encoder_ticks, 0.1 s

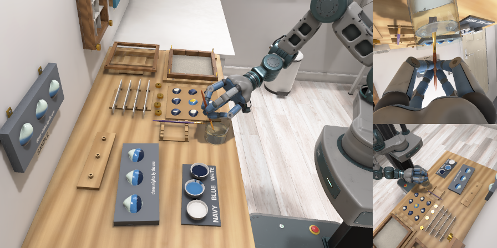R joints 110 -77 51 114 -68 -11 -103, 503 -112 122, 73 61 -30, -16 59 80, 12, tips 0 -15 157, 15 0 157, 0 16 156, -14 0 157. Torso joints 573. Base. Camera 563 620 670, 1 -77 -64, -99 -7 8
3301,1166,2623,3349,1275,1919,871,12,0,-15,157,15,0,157,0,16,156,-14,0,157,573,0,0,2048

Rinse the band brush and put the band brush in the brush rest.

3318,1189,2627,3342,1263,1955,860,0,1,-9,154,3,-4,151,3,8,152,-6,-4,153,573,0,0,2048
